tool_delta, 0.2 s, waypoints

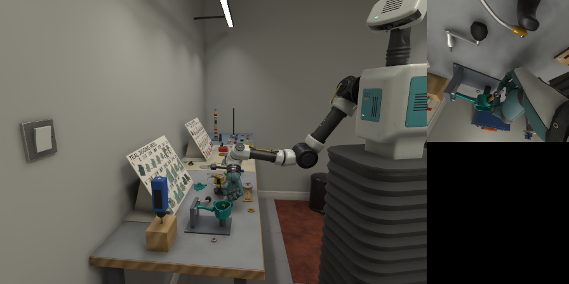R 40 432 914, -29 3 -96, 18 98 -2, 6, tips 17 31 107, 18 60 108, 6 45 63, -10 43 56, -22 42 50. Base. Camera 1300, 0 21 98, 100 2 0

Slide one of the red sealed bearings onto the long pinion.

R498499514500500500494t500505497i501494497m500500500r500500500l500500501 B500500500
